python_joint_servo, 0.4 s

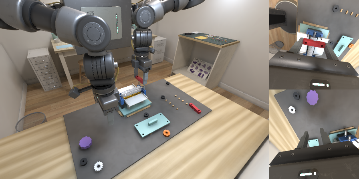R joints 103 18 -113 88 -72 13 70, 568 -165 141, 0 -1 -100, -100 0 0, 40. L joints 108 10 -109 121 -68 7 112, 408 76 152, 0 0 -100, 100 4 0, 71. Torso joints 770. Base. Camera 880 -238 497, -69 41 -59, 50 87 1
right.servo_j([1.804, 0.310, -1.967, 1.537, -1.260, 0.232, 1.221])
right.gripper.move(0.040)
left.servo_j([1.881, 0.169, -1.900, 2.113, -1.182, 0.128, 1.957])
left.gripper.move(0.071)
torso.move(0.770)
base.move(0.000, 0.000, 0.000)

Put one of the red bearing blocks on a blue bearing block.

right.servo_j([1.804, 0.311, -1.967, 1.537, -1.259, 0.232, 1.221])
left.servo_j([1.859, 0.218, -1.906, 2.129, -1.165, 0.112, 1.934])
left.gripper.move(0.062)
